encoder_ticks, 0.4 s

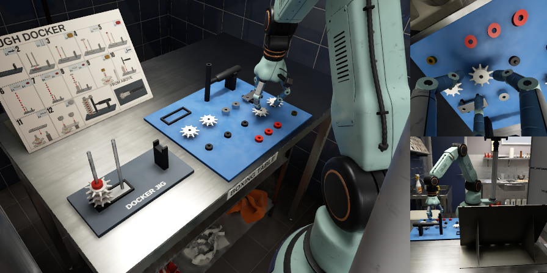R joints 43 26 103 7 46 -79, 349 -336 65, 0 -1 -100, 85 52 0, 56, tips 0 -36 147, 31 18 146, -31 18 146. Torso joints 283. Base. Camera -13 423 598, 47 -60 -65, -76 -64 4
2539,2341,3219,2125,2571,1148,56,0,-36,147,31,18,146,-31,18,146,283,0,0,2048

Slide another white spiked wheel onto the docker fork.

2535,2377,3232,2131,2521,1144,56,0,-36,147,31,19,146,-31,18,146,283,0,0,2048
